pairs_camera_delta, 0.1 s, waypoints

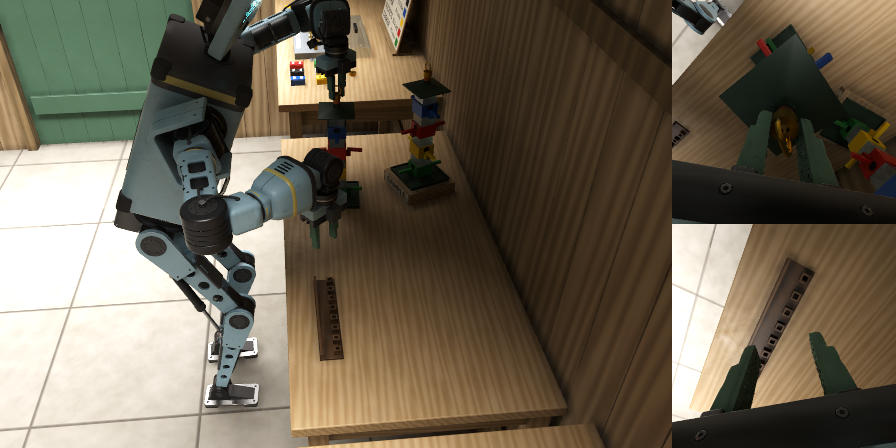R -28 35 1583, 0 79 61, 72 -43 55, 48. L 2 -378 1865, 1 80 60, 76 -40 51, 24. Base. Camera 1968, -1 -79 -61

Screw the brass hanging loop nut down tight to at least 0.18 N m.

R: position x=+0 y=-1 z=+0 rotation rx=+0.0 ry=-0.3 rz=-0.3 | L: position x=+0 y=+0 z=+2 rotation rx=+0.1 ry=+4.1 rz=+3.2 grip=+15 | base forward=+0 left=+0 turn_left=+0.0
